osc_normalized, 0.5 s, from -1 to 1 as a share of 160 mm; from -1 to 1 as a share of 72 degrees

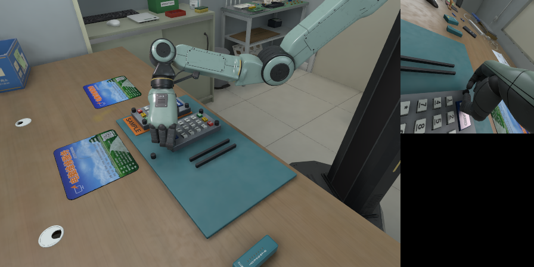R 702 132 38, 1 0 -100, 10 99 0, 4, tips 22 39 129, 24 73 131, 8 52 90, -13 48 79. Base. Camera 656 705 522, -6 -78 -62, -100 9 -2

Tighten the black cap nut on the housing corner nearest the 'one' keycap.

[-0.006, 0.006, 0.000, -0.025, -0.008, 0.416, 0.92, 0.000, 0.000, 0.000, 0.000, 0.000, 0.000, 0.000, 0.000, 0.000, 0.000, 0.000, 0.000, 0.000, 0.000, 0.000]
